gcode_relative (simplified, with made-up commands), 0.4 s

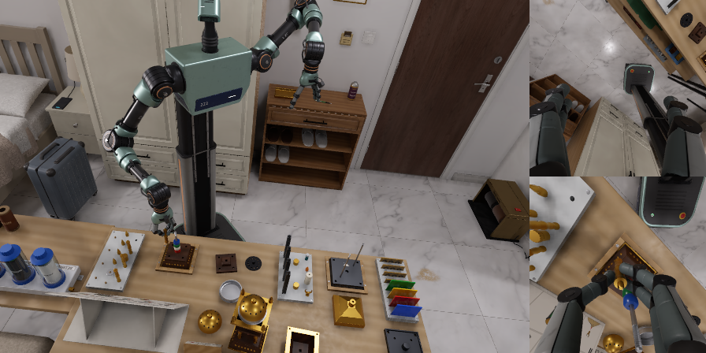R 315 -383 136, 0 0 -100, -8 100 0, 4, tips 0 -11 145, 12 10 146, -12 10 147. L 314 326 581, 0 0 -100, 0 -100 0, 126, tips 0 75 145, 12 -74 147, -12 -74 147. Base. Camera 1280 -697 1377, -56 49 -67, 59 80 9

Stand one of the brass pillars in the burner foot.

T1 G91 G1 X18.5 Y16.0 Z0.0 A0.0 B0.0 C0.0 S0.0
T2 G91 G1 X0.6 Y0.5 Z-0.2
